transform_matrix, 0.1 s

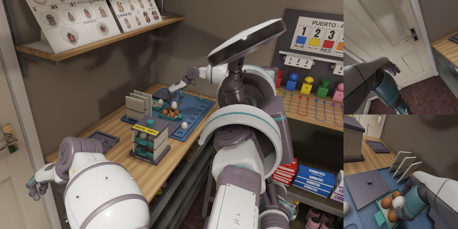R 492 -644 115, 0 1 -100, 96 29 0, 19, tips 21 31 153, 23 86 154, 9 55 79. L 547 417 305, 1 0 -100, -100 -1 -1, 119, tips 22 14 152, 30 -130 154, 6 -130 154. Base. Camera 99 837 931, 23 -83 -51, -95 -29 5
right matrix: -0.288 0.958 -0.003 0.492 0.958 0.288 0.009 -0.644 0.009 0.000 -1.000 0.115; gripper: 0.019; thumb: 0.021 0.031 0.153; index: 0.023 0.086 0.154; middle: 0.009 0.055 0.079
left matrix: 0.006 -1.000 0.011 0.547 -1.000 -0.006 0.003 0.417 -0.003 -0.011 -1.000 0.305; gripper: 0.119; thumb: 0.022 0.014 0.152; index: 0.030 -0.130 0.154; middle: 0.006 -0.130 0.154
base: 0.000 0.000 0.000

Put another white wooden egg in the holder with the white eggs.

right matrix: -0.362 0.932 0.001 0.540 0.932 0.362 0.001 -0.665 0.001 0.002 -1.000 0.115; gripper: 0.003; thumb: 0.022 0.042 0.151; index: 0.024 0.075 0.153
left matrix: 0.006 -1.000 0.010 0.547 -1.000 -0.006 0.002 0.417 -0.002 -0.010 -1.000 0.304
